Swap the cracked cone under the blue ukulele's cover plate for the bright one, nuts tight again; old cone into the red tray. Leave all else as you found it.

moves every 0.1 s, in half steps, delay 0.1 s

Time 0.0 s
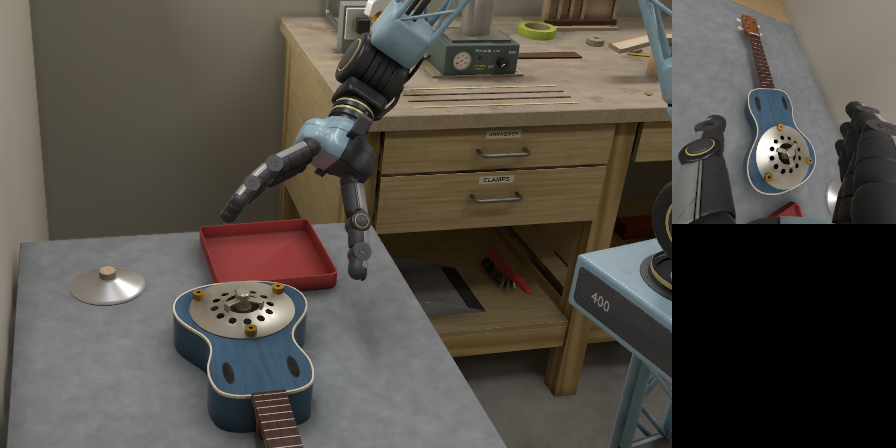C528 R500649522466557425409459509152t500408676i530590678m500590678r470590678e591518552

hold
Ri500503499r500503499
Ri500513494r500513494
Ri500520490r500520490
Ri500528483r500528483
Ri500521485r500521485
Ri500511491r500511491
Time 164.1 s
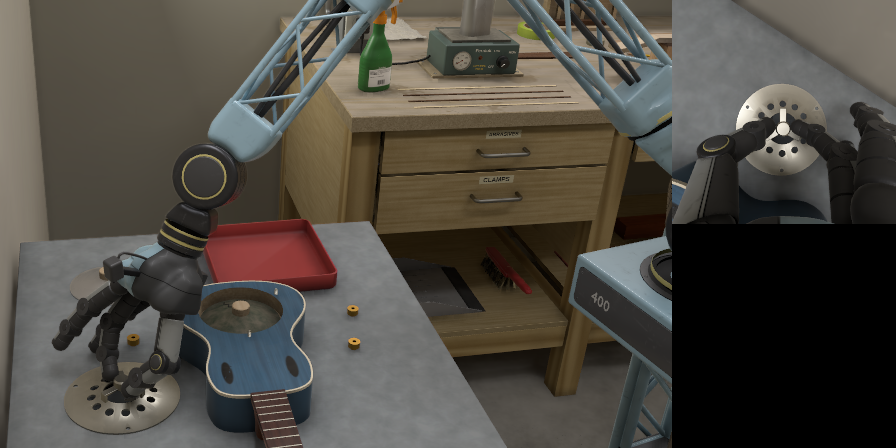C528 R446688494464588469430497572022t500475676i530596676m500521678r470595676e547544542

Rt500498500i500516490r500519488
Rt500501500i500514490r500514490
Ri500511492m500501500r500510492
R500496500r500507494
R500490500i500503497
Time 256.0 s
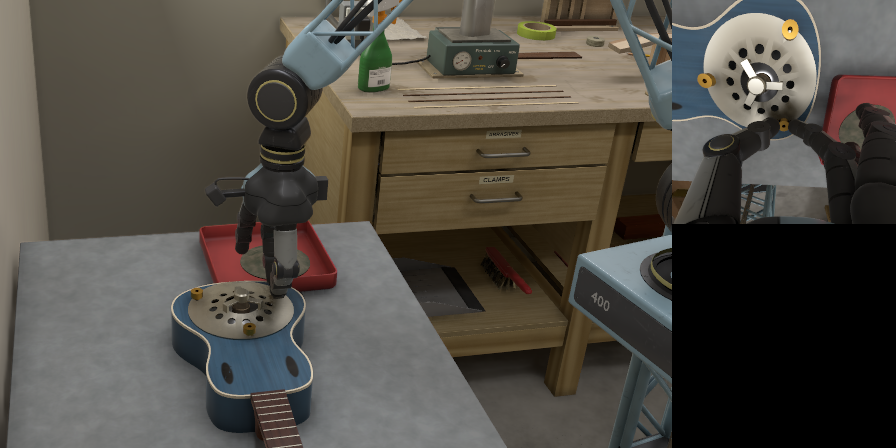C528 R493676538500600500483500599010t500482676i530601673m500516678r470601674e570523517

R502502499500592500500
R499502498499590498500
R499502498499590498500
R499502498500592500500
R501502498500592500500e496508468
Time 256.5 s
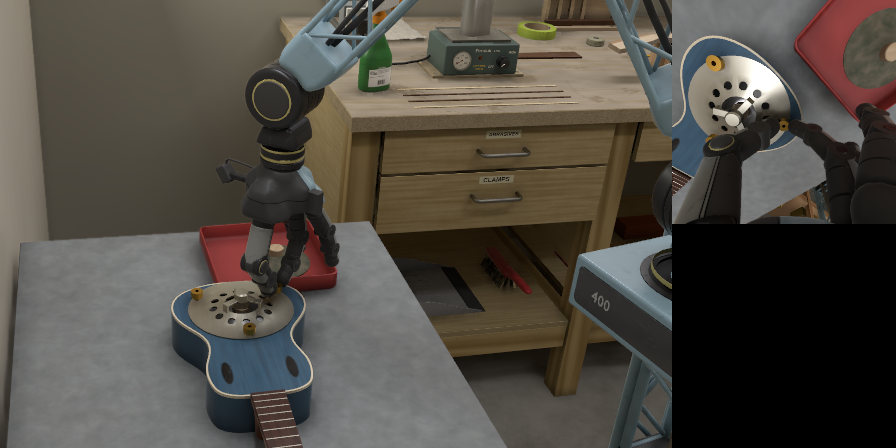C528 R493676538500600500561500579010t500482676i530601673m500516678r470601674e568524508

R501504498500590500500
R499504498499580498500
R499502498499566498500
R499502498500538500500
R499502498500514500500
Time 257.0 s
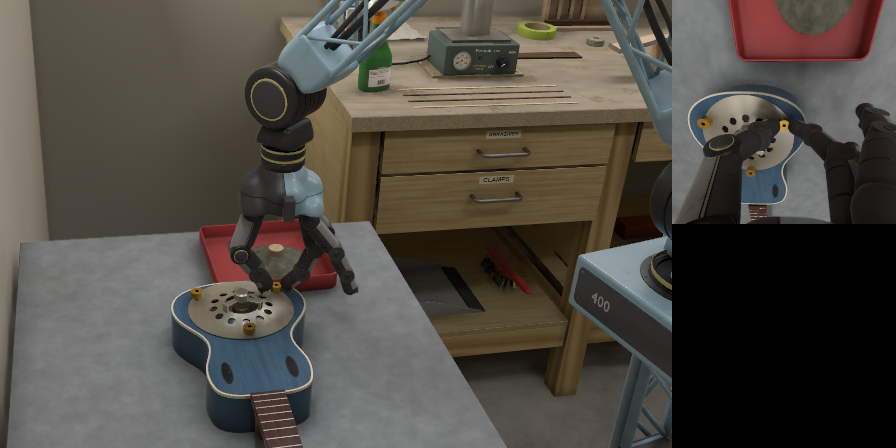C528 R493676538500600500599500516010t500482676i530601673m500516678r470601674e567526500

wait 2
Rt500502499m500495498
R499500498t500501500m500498500
Rt500499500m500501500
R499500498500494500500
R500500500500474500500t500499500m500501500
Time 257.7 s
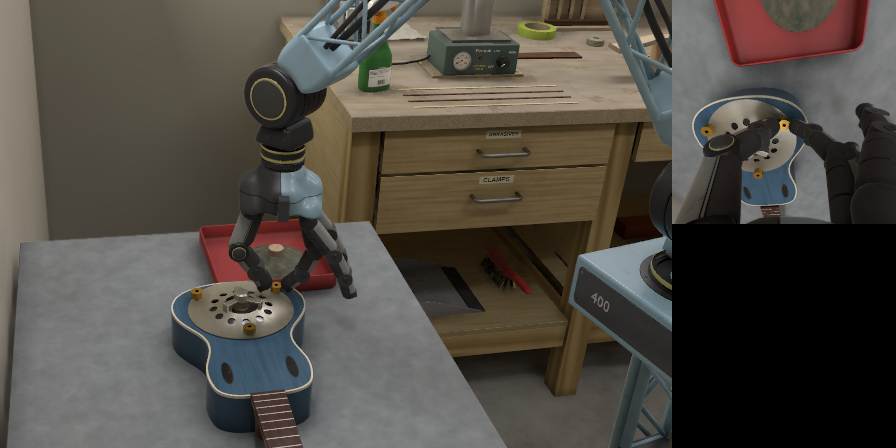C528 R493675538500600500600500510011t500482676i530601673m500517678r470601674e567526499

R501498502500448500500t500498500
R501496502501422502500t500496500m500503500
R500498500501404502500t500496500
R500498500500398500500
R500500500500396500500i500511493r500512493
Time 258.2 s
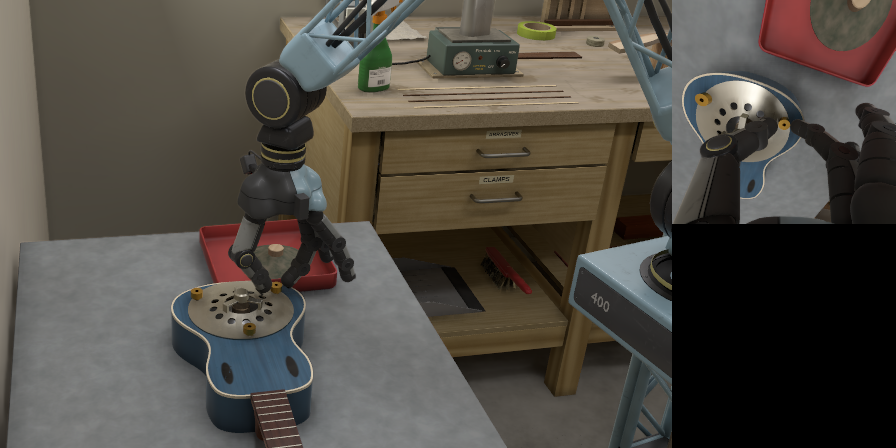C528 R493675538500600500582500558018t500478676i530601673m500520678r470601674e569524505

R500500500500398500500i500516490r500516490
R500500500501400502500i500516489r500516489
R500502500501402502500i500512491r500513490e505494544
R500502500500402500500i500509493r500509493
R500500500500402500500r500506495
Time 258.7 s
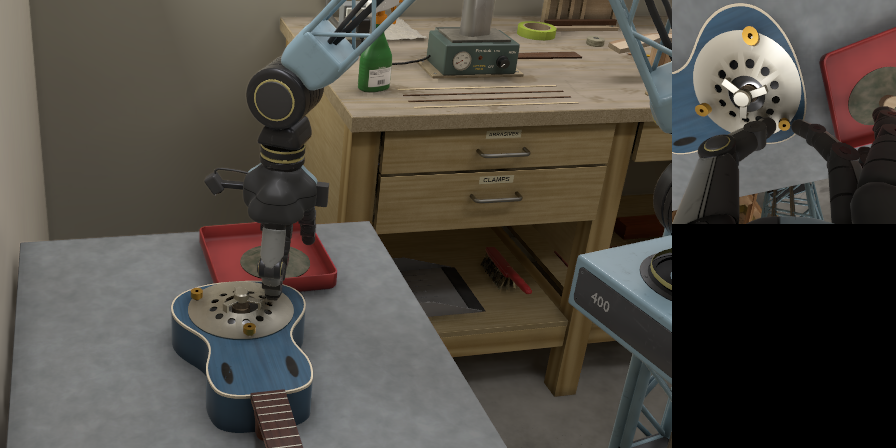C528 R493675538500600500504500600020t500477676i530618662m500521678r470618662e570523515

R499500498500402500500i500504497
R500500500500402500500r500501499
R501500502500402500500r500501499
R500500500500406500500
R499500498500422500500
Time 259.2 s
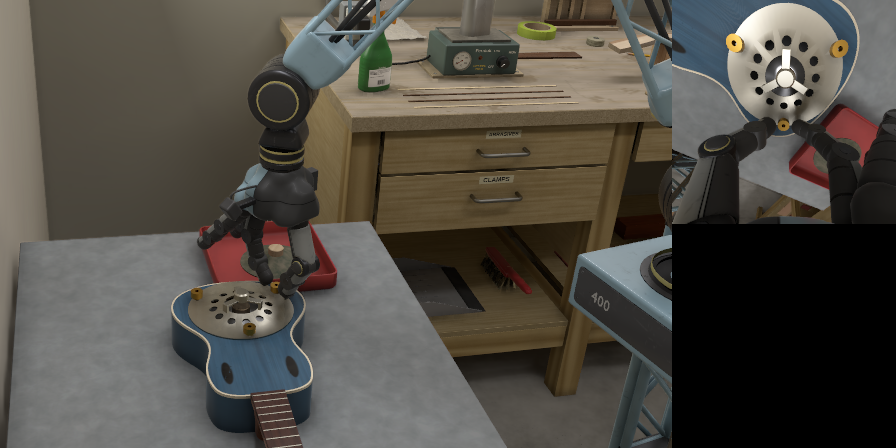C528 R493676538500600500425500566020t500477676i530625657m500521678r470624657e571522524

R500500500500444500500t500502500m500498500
R500500500498470501500t500505500m500495500
Rm500495500
Rt500501500m500498500
Rt500503499i500498502m500495498r500497503
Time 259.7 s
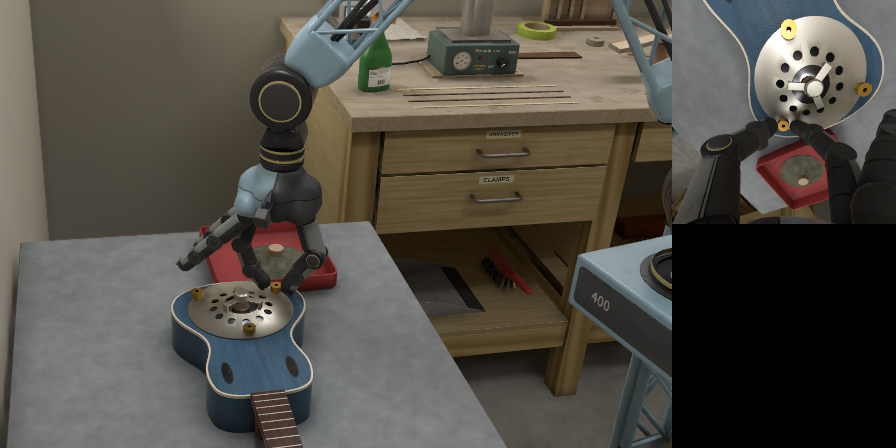C528 R493676538500600500404500527014t500480676i530625657m500517678r470624657e572522528

Rt500504498i500494505m500493497r500493506
Rt500505498i500491507r500493506
Ri500492507r500492506
R500500500500504500500i500492506r500492506
R500500500500522500500i500492506r500492506
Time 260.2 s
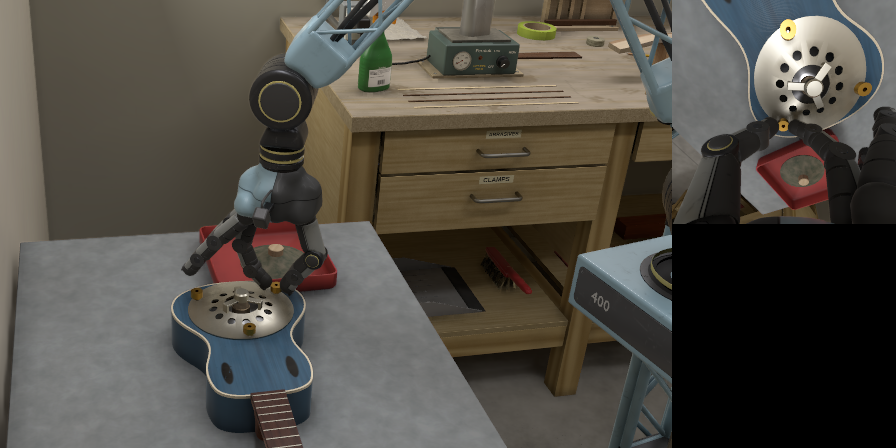C528 R493676538500600500404500528011t500481675i530617664m500516678r470617663e572522528

R500502500500544500500i500495504m500494498r500492505
R500502500500568500500i500496503r500494504
R500502500500584500500i500498501r500495503
R500502500500590500500i500501499r500495503e497502472
R502502499499592498500i500501499
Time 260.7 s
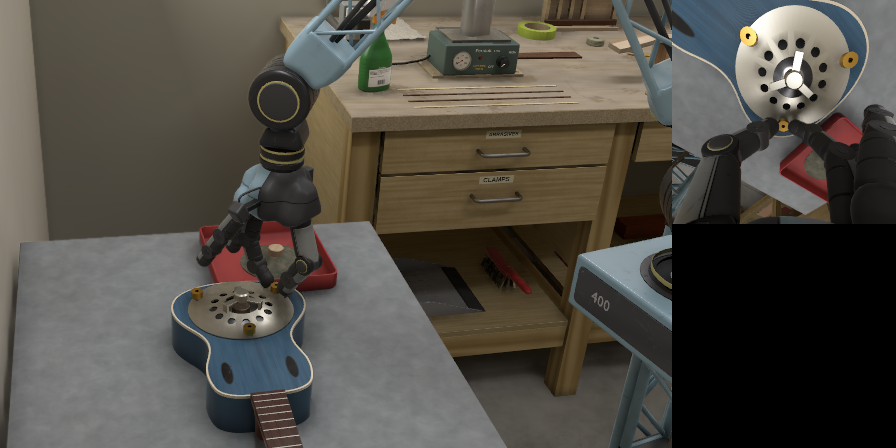C528 R493676538500600500426500567011t500481675i530609670m500516678r470607671e571522523

R502502499499592498500i500498501m500493498
R502502499500592500500i500496502r500497501
R502502499500592500500
R500502500500592500500t500504499i500496502r500498501
R499502498499590498500i500495503
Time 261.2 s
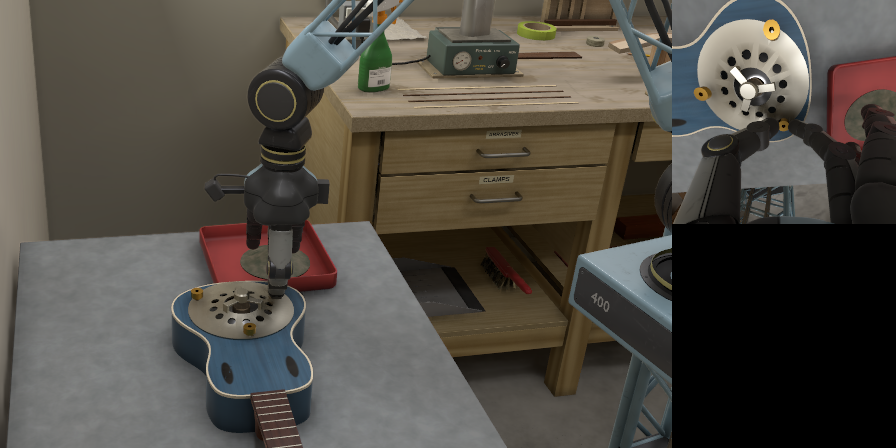C528 R493676538500600500500500600011t500481675i530606671m500516678r470601673e570523515

R499502498499590498500
R499502498500592500500
R501502498500592500500e494506469
R501502498500592500500
R499502498499590498500
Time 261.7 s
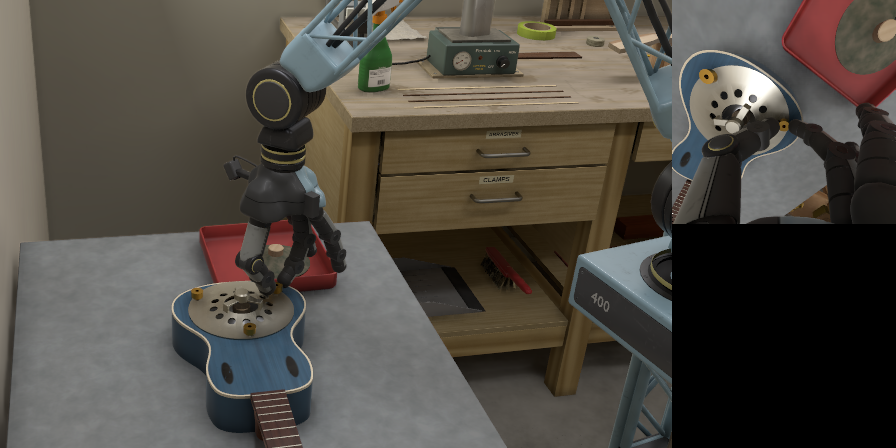C528 R493676538500600500574500568011t500482675i530601674m500516678r470600674e568524506

R499502498499580498500
R499502498500566500500
R499502498500538500500
R499502498500514500500
hold
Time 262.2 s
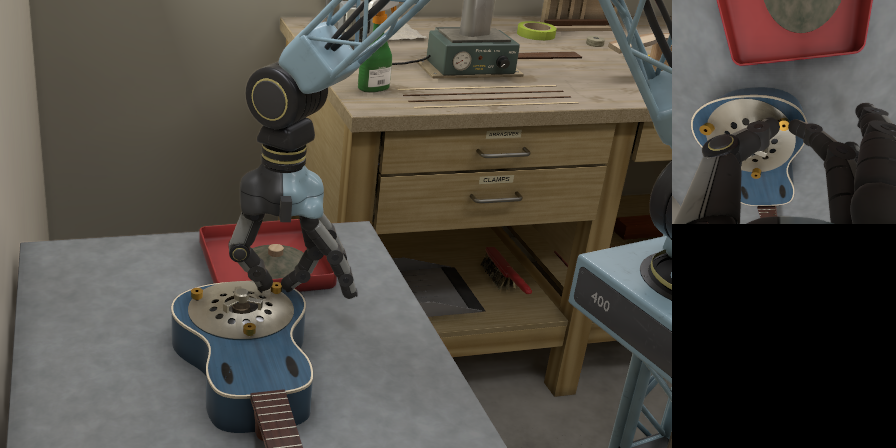C528 R493676538500600500599500511011t500482675i530601674m500516678r470600674e567526499

hold
Rt500503499m500494498
R499500498t500501500m500498500
Rt500499500m500501500
R499500498500494500500
R500498500500474500500t500499500m500501500
